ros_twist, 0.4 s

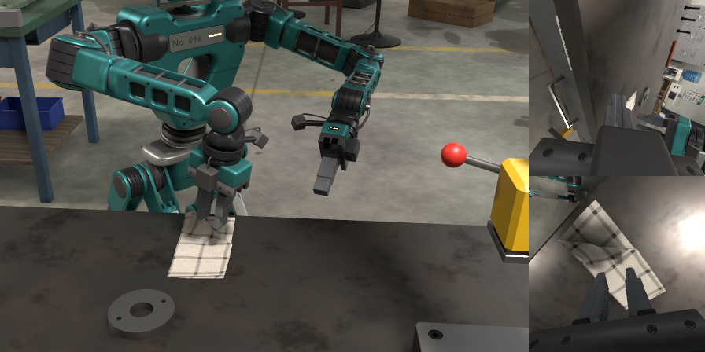R 524 -278 67, -18 -7 -98, 94 28 -19, 26. L 568 -50 60, 39 -75 -53, 25 -47 85, 0. Camera 1272 -801 619, -67 58 -46, 65 76 0

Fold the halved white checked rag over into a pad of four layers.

right_twist: {linear: {x: -0.065, y: -0.044, z: 0.005}, angular: {x: 0.26, y: -0.09, z: -1.66}}
right_gripper: {position: 0.026}
left_twist: {linear: {x: 0.007, y: 0.010, z: 0.001}, angular: {x: 0.00, y: 0.00, z: 0.00}}
left_gripper: {position: 0.000}
